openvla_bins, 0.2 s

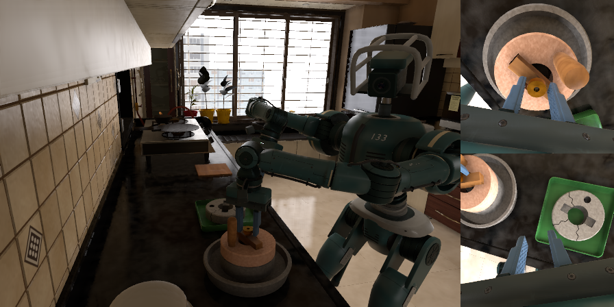R 88 72 1050, -34 94 -1, -63 -22 74, 34. L 47 203 832, -1 96 28, -89 -13 43, 36. Base. Camera 552, 1 -96 -28

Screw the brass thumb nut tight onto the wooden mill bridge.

128 128 128 128 128 128 78 128 128 128 128 96 118 0 128 128 128
